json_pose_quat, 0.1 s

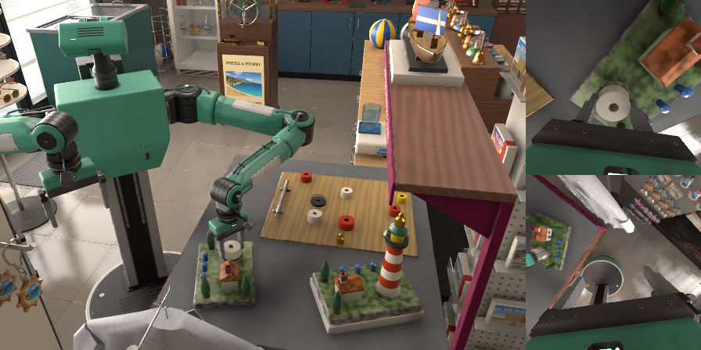R 564 -149 342, 0 1 -100, 19 -98 -1, 110. L 524 224 52, 0 0 -100, 19 -98 0, 57. Base. Camera 1501 -85 954, -78 33 -53, 41 91 -2
{"right": {"position": [0.564, -0.149, 0.342], "rotation": [0.003, -0.995, -0.098, 0.000], "gripper": 0.110}, "left": {"position": [0.524, 0.224, 0.052], "rotation": [0.002, -0.995, -0.098, -0.003], "gripper": 0.057}, "base": [0.000, 0.000, 0.000]}

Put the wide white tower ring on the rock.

{"left": {"position": [0.524, 0.224, 0.046], "rotation": [0.002, -0.995, -0.098, -0.004], "gripper": 0.051}}
